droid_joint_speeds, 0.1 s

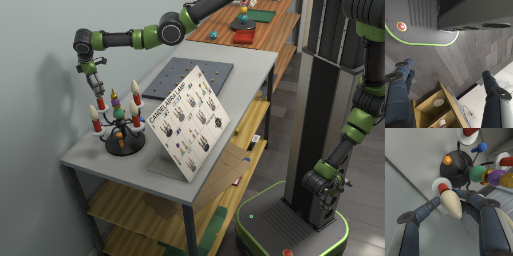R joints 32 54 38 -20 -77 -125, 653 -583 1013, -2 27 -96, -9 96 27, 28, tips 0 -23 145, 12 22 146, -12 22 146. L joints 1 -26 71 -1 -109 -1, 20 221 665, -39 0 -92, -92 0 39, 126, tips 0 75 145, 12 -74 147, -12 -74 147. Torso joints 721. Base. Camera 943 753 1810, -38 -69 -62, -84 53 -7

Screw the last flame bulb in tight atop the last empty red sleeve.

[0.02, 0.17, -0.35, -0.08, -0.61, 1.62, 0.91, 0.000, 0.000, 0.000, 0.000, 0.000, 0.000, 0.000, 0.000, 0.000, 0.00, 0.00, 0.00, 0.00, 0.00, 0.00, 0.00, 0.000, 0.000, 0.000, 0.000, 0.000, 0.000, 0.000, 0.000, 0.000, 0.000, 0.000, 0.000, 0.00]
